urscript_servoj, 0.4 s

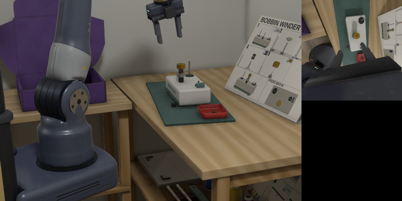R joints -13 21 73 0 71 123, 540 114 1035, 25 6 -97, 92 -34 21, 60. Torso joints 400. Base. Camera -562 -1095 1337, 61 73 -30, 76 -65 -2
servoj([-0.2330, 0.3693, 1.2728, -0.0021, 1.2449, 2.1401])
rq_move(116)
set_torso([0.400])
set_base([0.000, 0.000, 0.0000])

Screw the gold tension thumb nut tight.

servoj([-0.2442, 0.2433, 1.3894, -0.0090, 1.1920, 2.1529])
